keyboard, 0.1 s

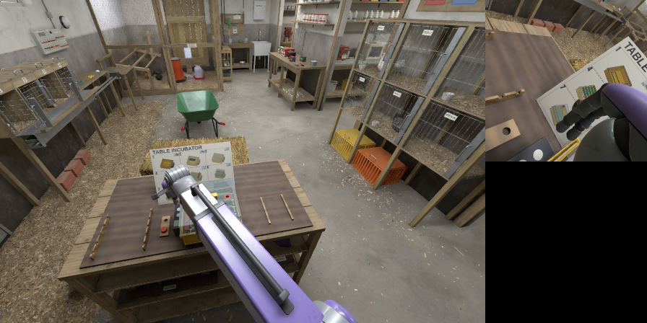R -301 643 557, 0 100 1, -64 0 77, 34, tips 15 23 122, 24 72 123, 7 72 123, -8 32 78, -18 32 70. Base. Camera 1696, 0 62 79, 100 0 0

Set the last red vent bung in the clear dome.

> a14 f13 s9
